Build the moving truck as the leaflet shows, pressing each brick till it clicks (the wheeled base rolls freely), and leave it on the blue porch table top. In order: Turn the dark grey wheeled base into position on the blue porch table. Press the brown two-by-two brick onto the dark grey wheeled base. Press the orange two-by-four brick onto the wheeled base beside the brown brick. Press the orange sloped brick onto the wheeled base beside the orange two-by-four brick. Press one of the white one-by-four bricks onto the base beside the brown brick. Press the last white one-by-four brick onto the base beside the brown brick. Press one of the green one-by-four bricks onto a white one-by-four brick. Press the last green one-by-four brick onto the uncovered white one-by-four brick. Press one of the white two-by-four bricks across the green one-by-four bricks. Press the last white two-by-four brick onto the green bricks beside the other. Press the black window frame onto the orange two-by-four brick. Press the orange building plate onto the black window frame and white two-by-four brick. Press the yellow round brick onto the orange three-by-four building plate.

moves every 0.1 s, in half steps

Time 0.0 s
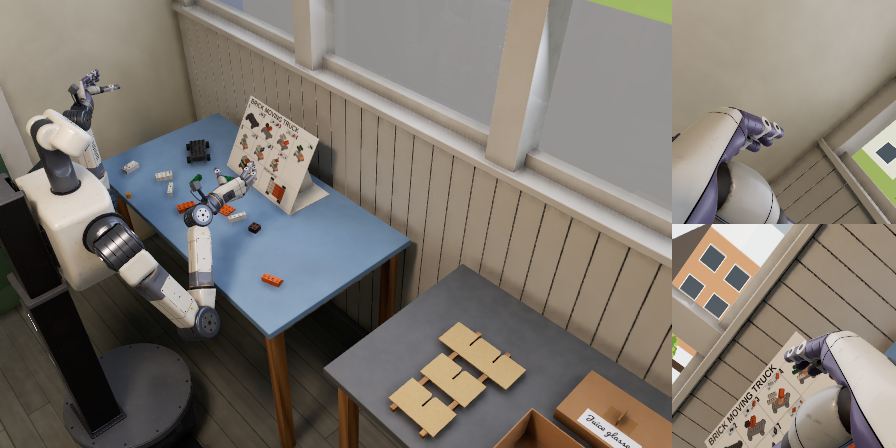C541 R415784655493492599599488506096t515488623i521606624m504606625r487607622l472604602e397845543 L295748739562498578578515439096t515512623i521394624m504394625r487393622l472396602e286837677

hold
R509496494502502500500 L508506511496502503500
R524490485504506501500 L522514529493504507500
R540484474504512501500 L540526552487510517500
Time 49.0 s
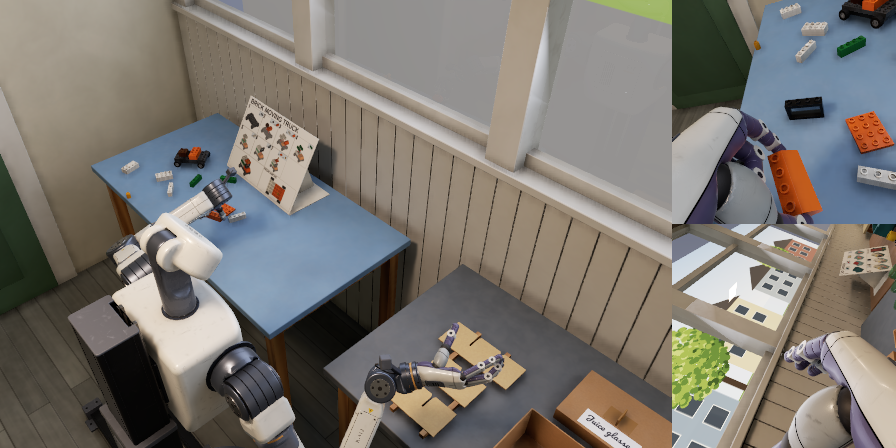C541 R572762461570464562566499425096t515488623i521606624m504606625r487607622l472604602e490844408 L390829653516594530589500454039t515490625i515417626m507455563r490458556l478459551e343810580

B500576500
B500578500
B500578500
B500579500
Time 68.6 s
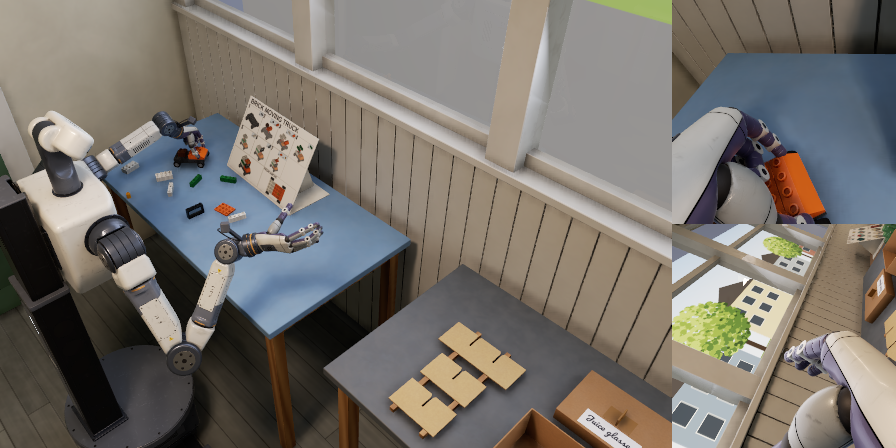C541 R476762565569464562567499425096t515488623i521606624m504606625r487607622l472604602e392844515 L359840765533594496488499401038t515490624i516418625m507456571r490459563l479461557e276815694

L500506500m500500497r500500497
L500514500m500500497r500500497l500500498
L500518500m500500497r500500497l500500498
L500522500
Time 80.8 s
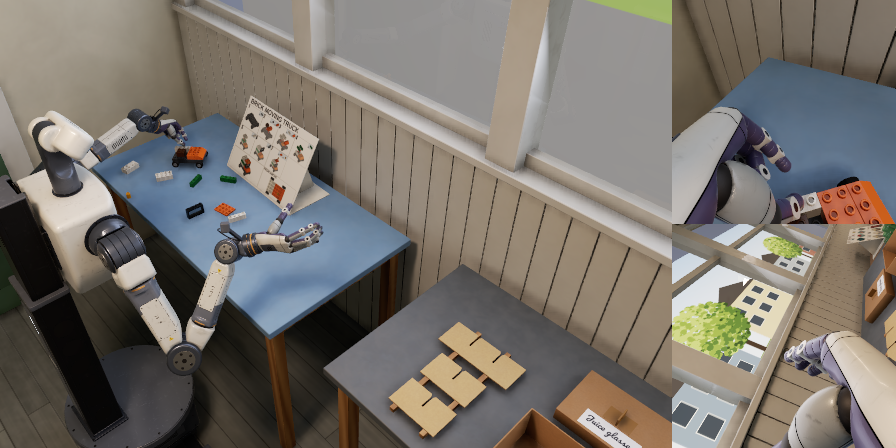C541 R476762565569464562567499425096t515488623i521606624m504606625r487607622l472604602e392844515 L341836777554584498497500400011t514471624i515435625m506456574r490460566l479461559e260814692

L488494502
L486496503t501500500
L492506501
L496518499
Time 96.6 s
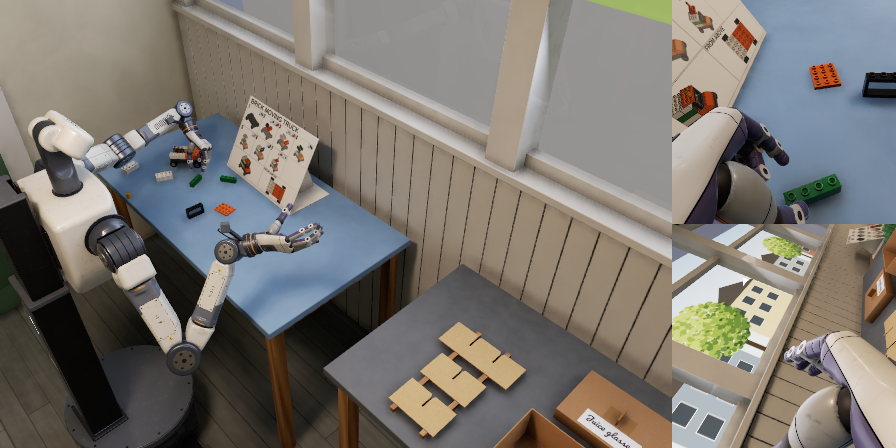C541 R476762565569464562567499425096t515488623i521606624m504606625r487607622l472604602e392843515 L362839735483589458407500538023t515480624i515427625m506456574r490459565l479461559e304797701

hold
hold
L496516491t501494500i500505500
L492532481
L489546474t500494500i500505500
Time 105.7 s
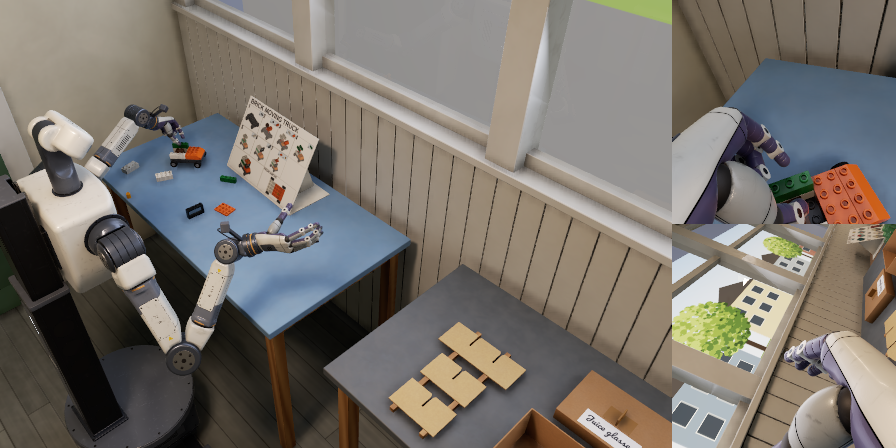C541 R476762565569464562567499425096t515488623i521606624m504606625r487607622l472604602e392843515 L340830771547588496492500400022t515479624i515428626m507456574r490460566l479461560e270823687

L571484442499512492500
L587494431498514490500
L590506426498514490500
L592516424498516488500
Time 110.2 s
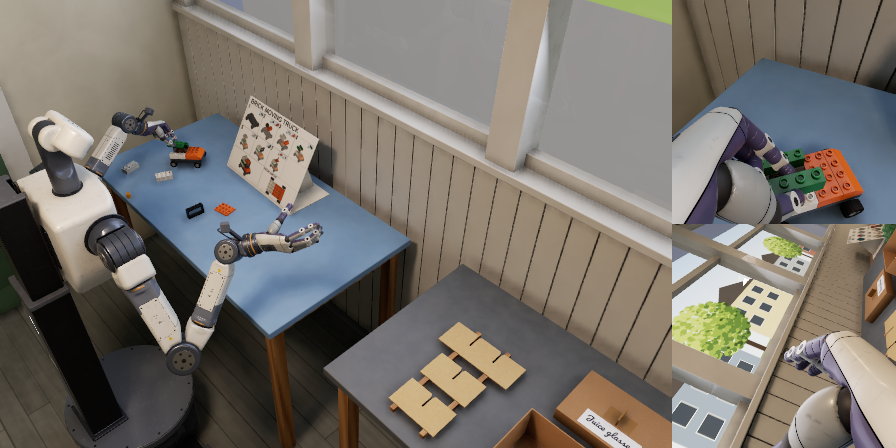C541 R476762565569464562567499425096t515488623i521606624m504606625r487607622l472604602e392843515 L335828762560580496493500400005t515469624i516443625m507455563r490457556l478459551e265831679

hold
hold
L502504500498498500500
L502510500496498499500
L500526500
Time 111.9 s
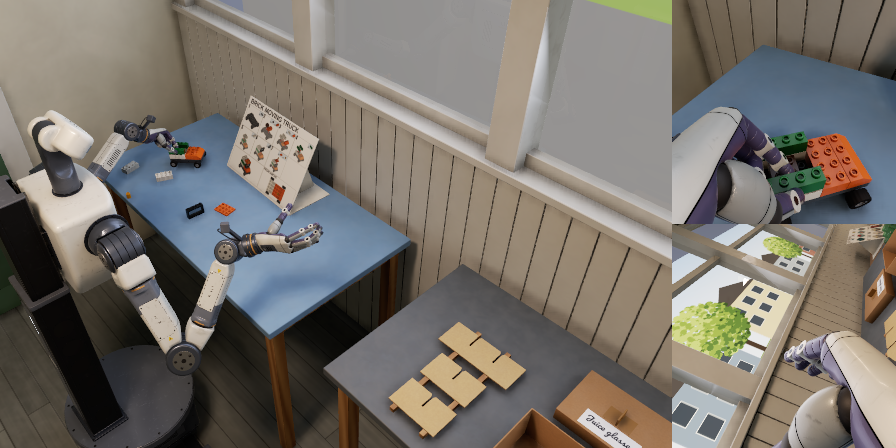C541 R476762565569464562567499425096t515488623i521606624m504606625r487607622l472604602e392843515 L335836762561579495494499400003t516467624i516443625m507455564r490457557l478459552e265833676

L500520500t504466484i507532482r500500499l500499500
L500522500m500500499
L500524500l500500499
L502522502t503468485i507533482
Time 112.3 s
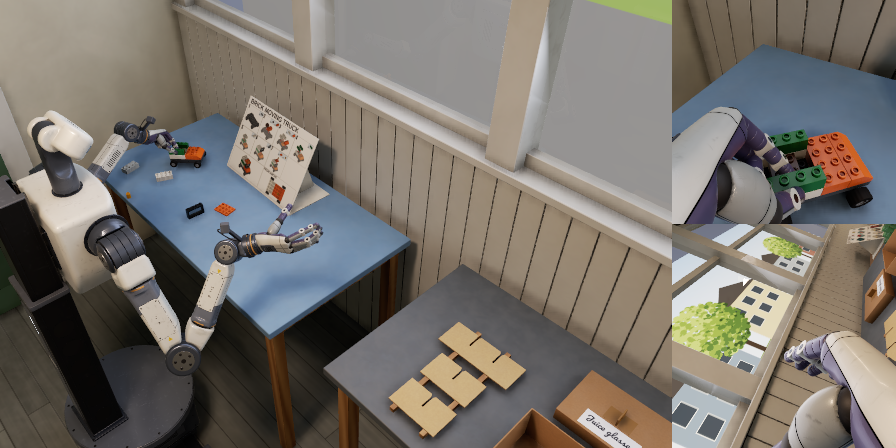C541 R476762565569464562567499425096t515488623i521606624m504606625r487607622l472604602e392843515 L335837762561579496494499400003t517467624i516443625m507455563r490457556l478458551e265834675

L502524502
L502526502
L500526500
L500526500
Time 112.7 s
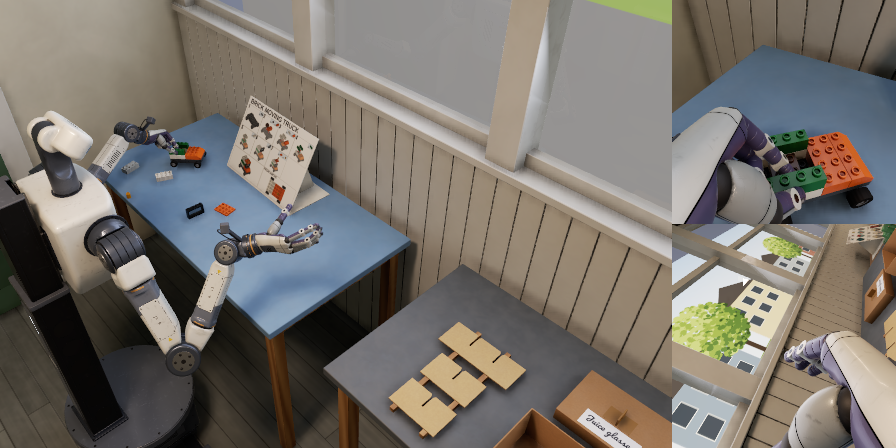C541 R476762564569464562567499425096t515488623i521606624m504606625r487607622l472604602e392843515 L335837762561579496494499400003t517467624i516443625m507455563r490457556l478458551e265834675

hold
hold
L500504502498500502500t501483494i503518493
L502504502496500503500t501500500i500501500
L502504502t500502500i500498500
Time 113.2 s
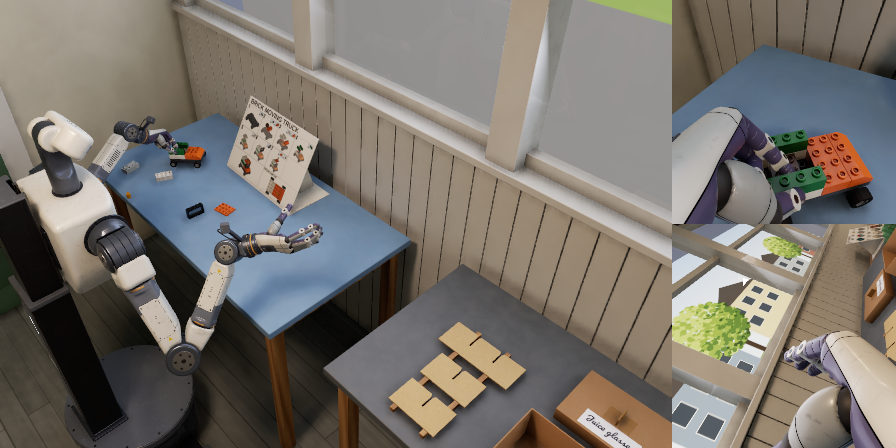C541 R476762565569464562567499425096t515488623i521606624m504606625r487607622l472604602e392843515 L335837762561579495494499400004t517468624i516443626m507455563r490457556l478458551e265834675

L502498500t500503500i499496500
L500482498t499509500i499488500m500500502r500501502l500501501
L500464498500504502500t498523500i499474499m500503504r500503503l501503503
L496458489502524510500t498530500i499467499m500501507r500502506l501502505
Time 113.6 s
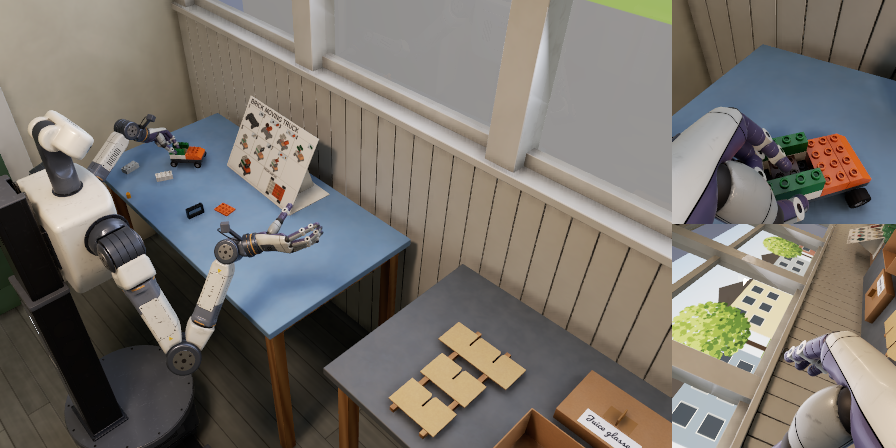C541 R476762565569464562567499425096t515488623i521606624m504606625r487607622l472604602e392843515 L335834762560580494493498400021t516479624i515430626m507456565r490459558l478460552e265833677

L492460479505546517500t499525500i500473500m499500506r500501504
L488472470508564523500m499500506r500500503
L487484464511570524500m500500505r500500502l500500502
L486498460513572526500m500500503r500500502
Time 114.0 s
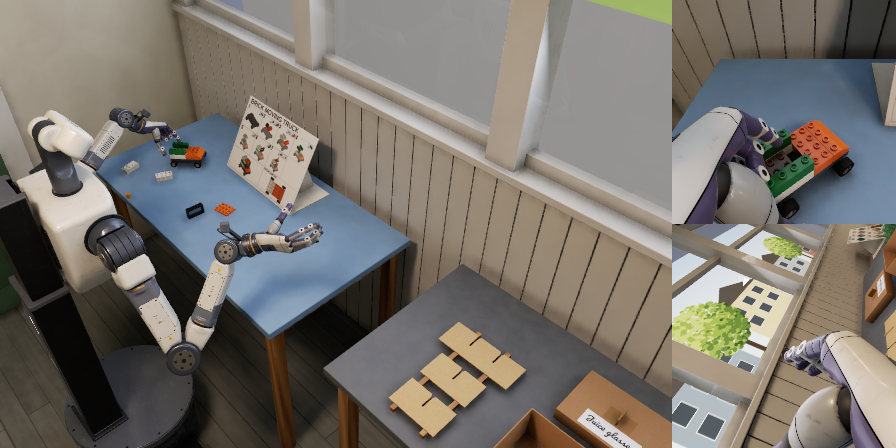C541 R476762565569464562567499425096t515488623i521606624m504606625r487607622l472604602e392843515 L333829756543588479458499409059t515504624i515403626m506457573r490460562l478461556e259824683

L486508458515574524500r500500502l500500502
L486516456518574521500r500500502
L486522456521572516500r500500502l501500502
L486532456521568514500r500500502
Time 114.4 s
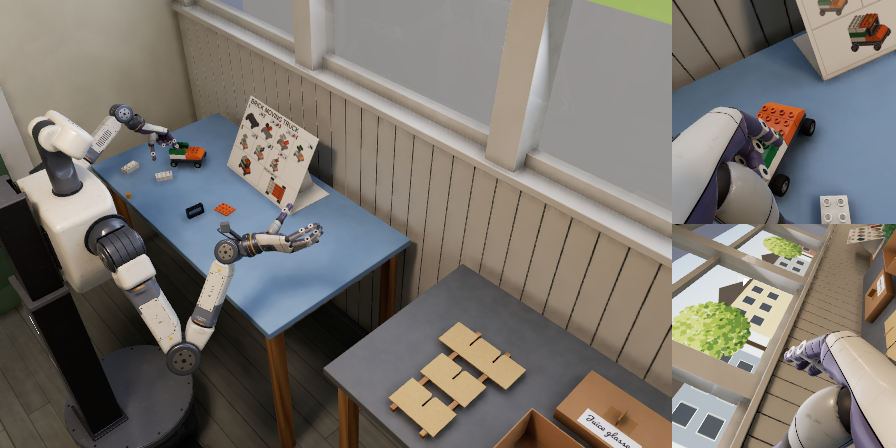C541 R476762565569464562567499425096t515488623i521606624m504606625r487607622l472604602e392843515 L329832747518595476420500440059t515504624i515403626m506457574r490460565l478461558e255819686

L487534462520560511500
L491536471514544508500
L494530479509528504500
L496520489504512501500
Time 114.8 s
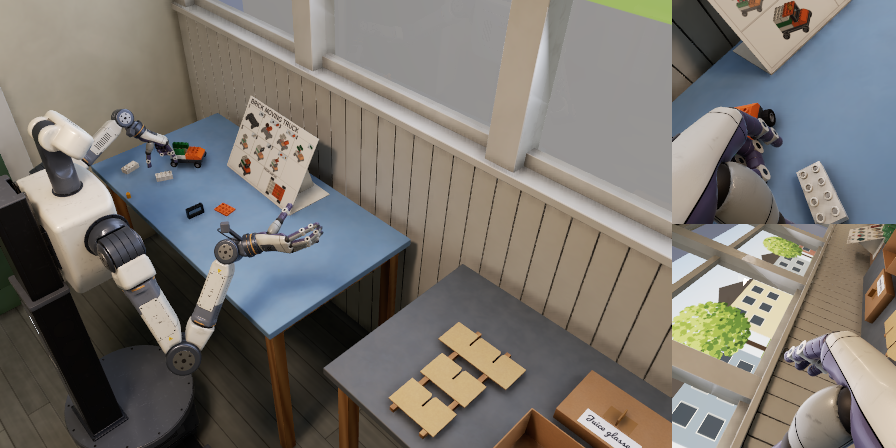C541 R476762565569464562567499425096t515488623i521606624m504606625r487607622l472604602e392843515 L327838741506598482405500468059t515504624i515403626m506457574r490460566l479461559e253819685

L497508496502504500500
hold
hold
hold
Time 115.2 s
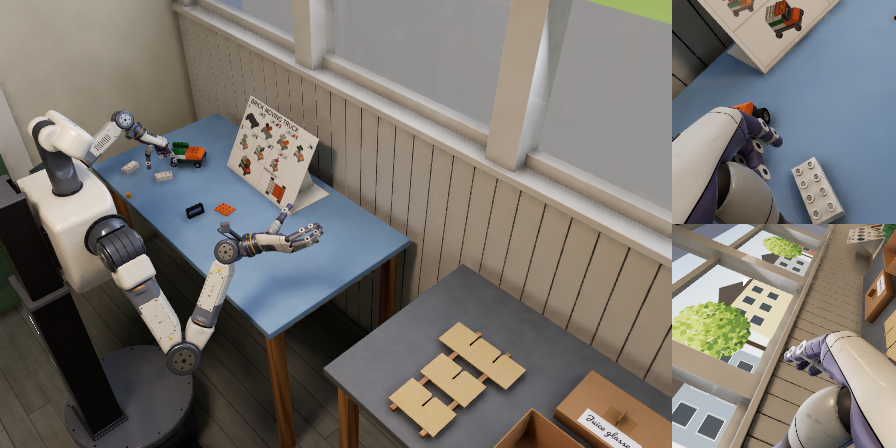C541 R476762565569464562567499425096t515488623i521606624m504606625r487607622l472604602e392843515 L326839741506598483405500469059t515504624i515403626m506457574r490460566l479461559e252819684

L503516493500498500500t500495500i500504500
L504530487
L503544481500496502500t500495500
L501544486t500495500i500503500
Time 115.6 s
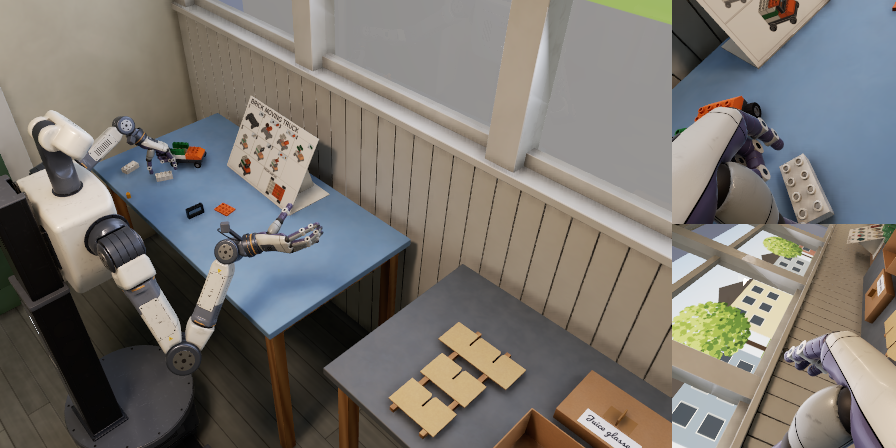C541 R476762565569464562567499425096t515488623i521606624m504606625r487607622l472604602e392843515 L327845739505598483405500468052t516498624i515407626m506457574r490460566l479461559e251822682

L502538489t500495500i500503500
L501526496t500495500i500503500
Lt500495500i500503500
L500504500t500496500i500503500
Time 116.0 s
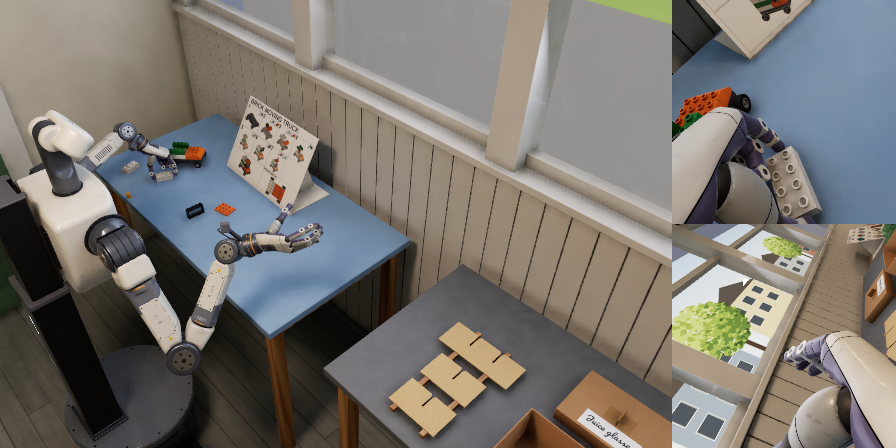C541 R476762565569464562567499425096t515488623i521606624m504606625r487607622l472604602e392843515 L327849738505598483405499467044t516492624i515411626m506457574r490460566l479461559e251824680

Lt500496500i500503500
Lt500496500i500503500
Lt500496500i500503500
Lt500501500i500499500
Lt500496500i500504500r500500499
L500492500t500491500i500510500m500500497r500500497l500500498
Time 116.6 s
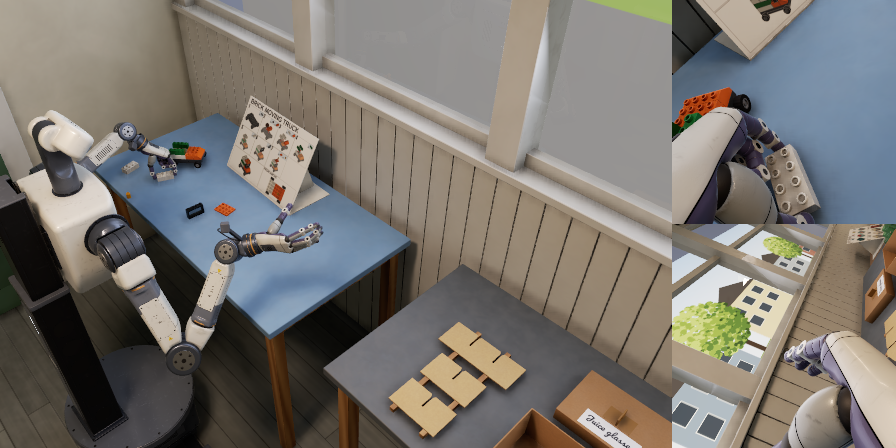C541 R476762565569464562567499425096t515488623i521606624m504606625r487607622l472604602e392843515 L327849738505598483405499467040t515490624i515413626m506457574r490460566l479461559e251824680

L500478500t501486499i501514500
L503454508500492500500m500500497r500500497l501500497
L507428517500478500500t500485498i501514499m500500497r500500497e510484519
L514416532500460500500m500500497r500500497l501499498
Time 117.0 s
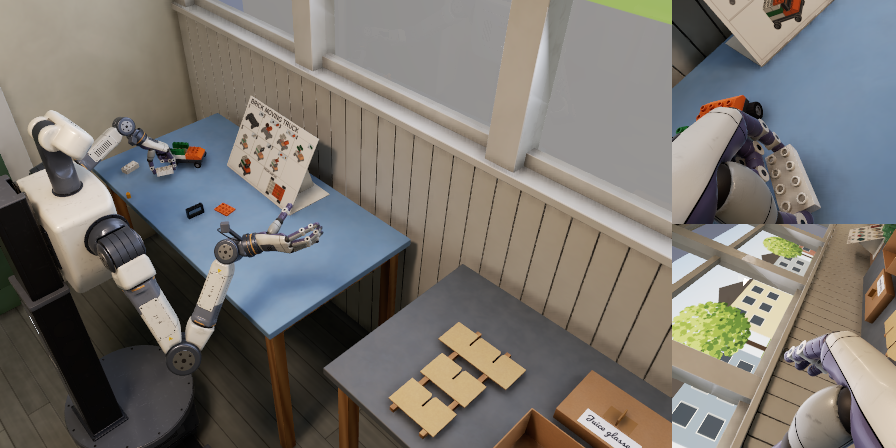C541 R476762565569464562567499425096t515488623i521606624m504606625r487607622l472604602e392843515 L328841739506599484408499462037t516488625i515414626m506457570r490460562l479461556e251822682

L521418545500442500500m500500497r500500497l500500498
L527434556500430500500m500500497r500500497l500500498
L530450562500424500500
L530466564500424500500t501486499m500500497r500499497l500499498
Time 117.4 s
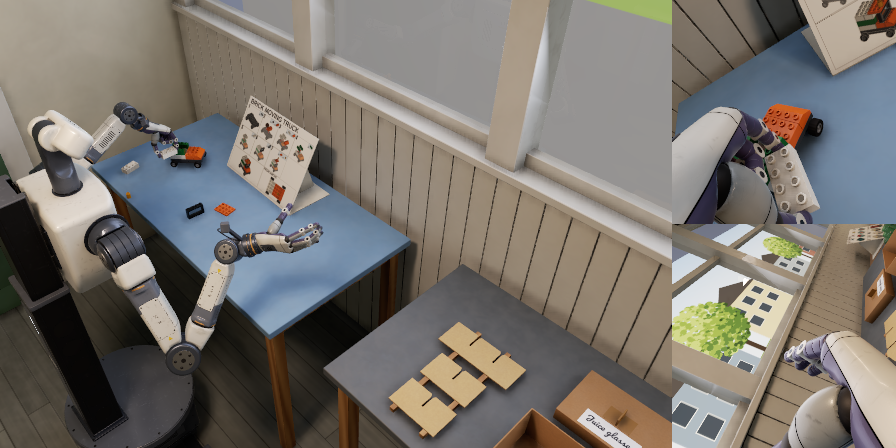C541 R476762565569464562567499425096t515488623i521606624m504606625r487607622l472604602e391843515 L332828749512598487432499427037t515488624i515414626m506456566r491460559l479461554e257818688

L530480566500424500500
L530492564500428500500
L529504558500434500500m500499498r499499499l500499499
L524514544500448502500
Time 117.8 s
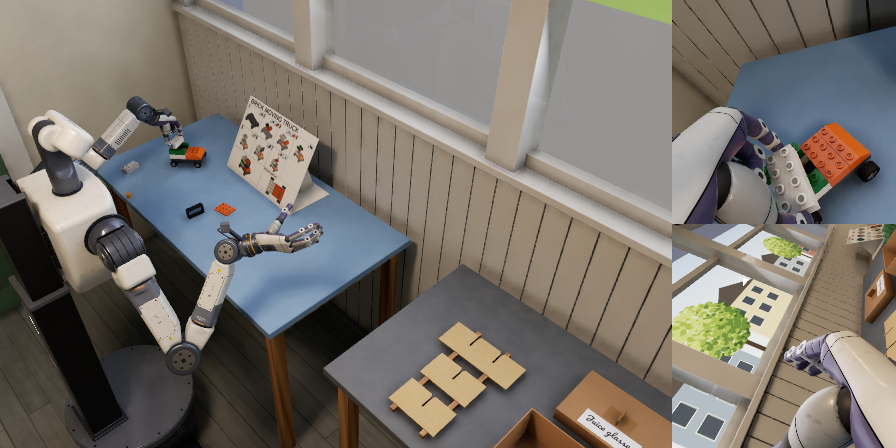C541 R476762565569464562566499425096t515488623i521606624m504606625r487607622l472604602e391843515 L338825762517598494474499403038t515488624i515415626m506456564r490459557l479459552e269817692

L518518533500464502500
L510516521502480502500m500499500r500498499l500499499
hold
hold
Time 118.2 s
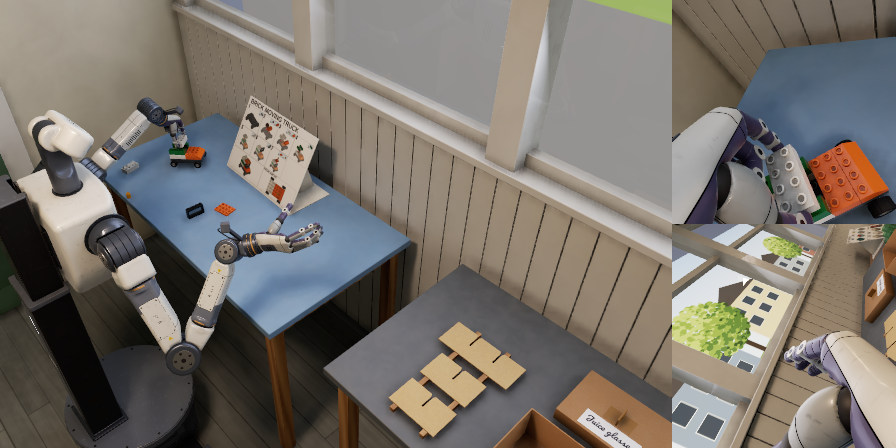C541 R476762565569464562567499425096t515488623i521606624m504606625r487607622l472604602e391843515 L341828767517599498491499400038t515488625i515415626m506455563r490457556l478458551e275817693

L500502498500500500500
hold
hold
L502504500
L504508499
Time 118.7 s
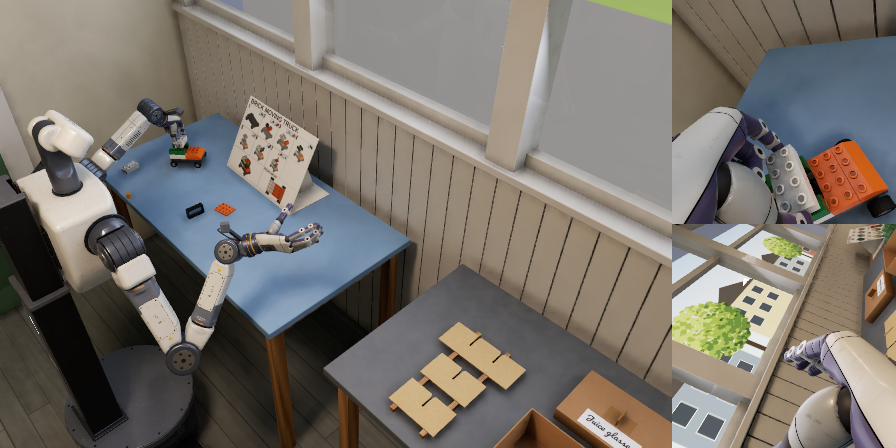C541 R476762565569464562567499425096t515488623i521606624m504606625r487607622l472604602e391843515 L341828766517599498491499400038t515488625i515415626m506455563r490457556l478458551e275817693

L504512499
L502514500
L500514500
L500512500
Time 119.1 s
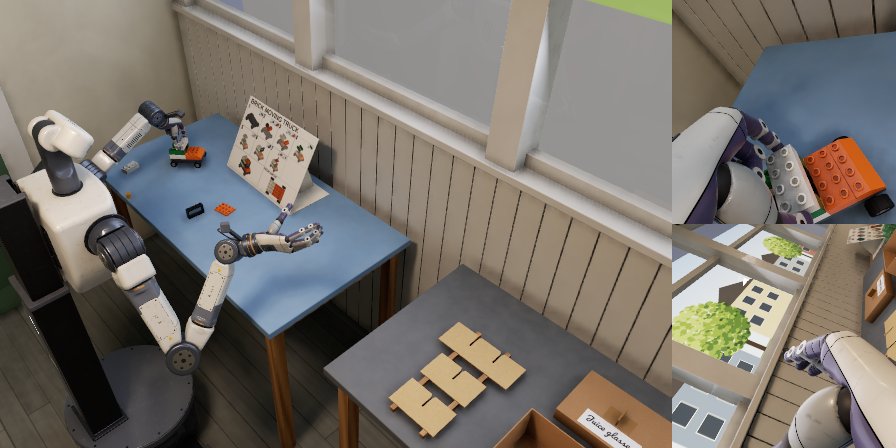C541 R476762565569464562567499425096t515488623i521606624m504606625r487607622l472604602e391843515 L341831766517599498491499400038t515488624i515415626m506455563r490457556l478458551e275818692

hold
L500506500498498500500
hold
hold
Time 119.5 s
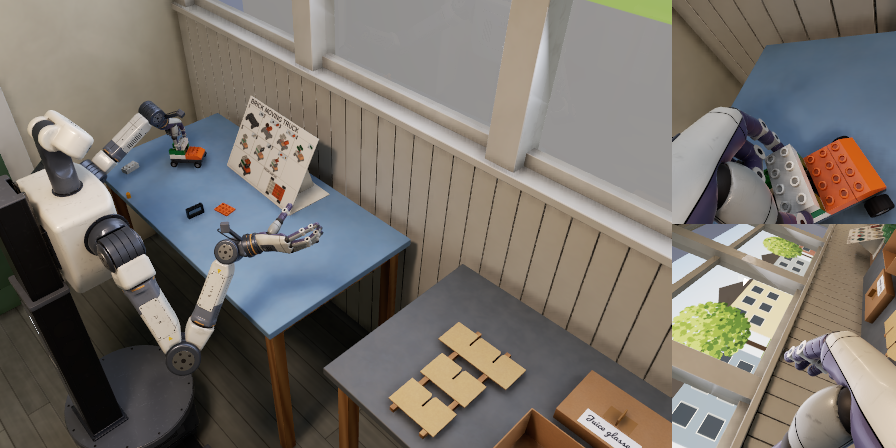C541 R476762565569464562567499425096t515488623i521606624m504606625r487607622l472604602e391843515 L341831766517598497492499400038t515488625i515415626m506455563r490457556l478458551e275819692

hold
Lt502482498i501517499
L500512500t503471494i502529496r500500501l500501501
L500518500t504465491i503535493
L500520500t503463491i503537492
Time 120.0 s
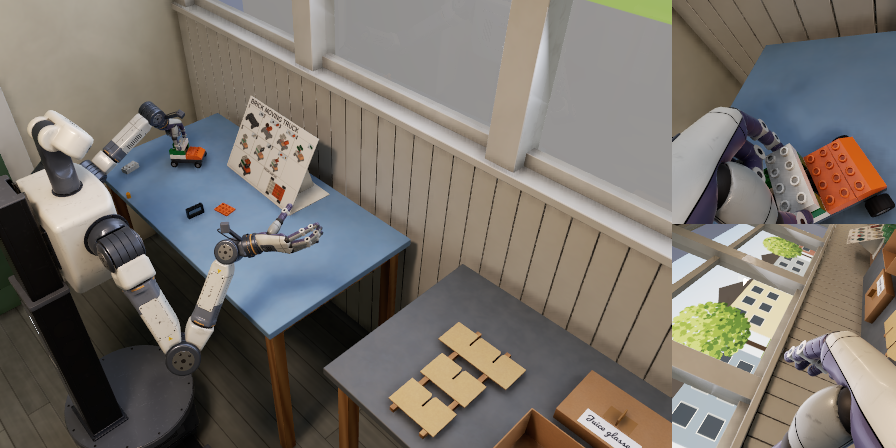C541 R476762565569464562567499425096t515488623i521606624m504606625r487607622l472604602e391843515 L341831766517598498492499400037t516487624i515415626m506455563r490457557l478459552e275819692

L500522500r500500499l500499499
L500524500
L500522500
L498524500
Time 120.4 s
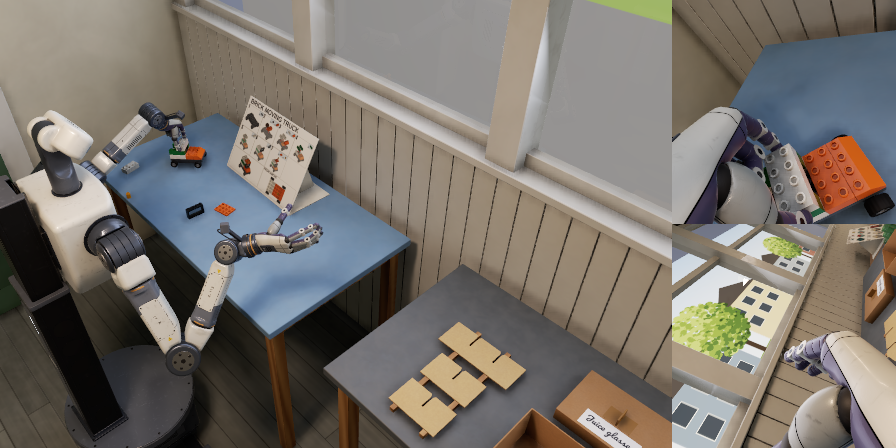C541 R476762565569464562567499425096t515488623i521606624m504606625r487607622l472604602e391843515 L341832766518598498492500400037t515487624i514415625m506455563r490457556l478458551e275819691

L500526500
L500528500
hold
hold
hold
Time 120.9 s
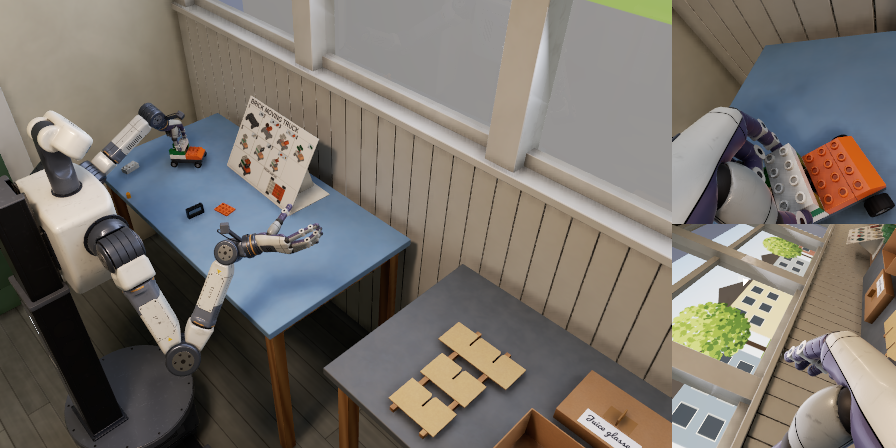C541 R476762564569464562567499425096t515488623i521606624m504606625r487607622l472604602e391843515 L341832766518598498492500400037t515487624i514415625m506455563r490457556l478458551e275819691

L500504502498500500500t501481497i502519498
Lt500499500i500501500
L500504502498500502500t500502500i500498500
L498498500t500503500i500496500
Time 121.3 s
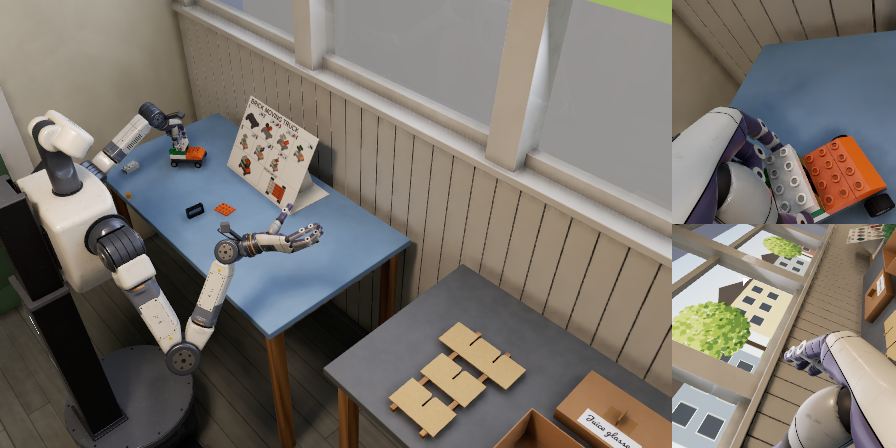C541 R476762565569464562567499425096t515488623i521606624m504606625r487607622l472604602e392843515 L341832766518598497491499400040t515489624i514414625m506455563r490457556l478458551e275819691

L498484498t500512500i500490500m500501503r500501502l500501501
L494470499500500498500t500519499i500485499m500502507r500503503l501503503
L469466496499508492500t500513500i500492500m500502507r500502506l501502506
L440472493499516484500t500505500i501499500m500500506r500501504l501501504
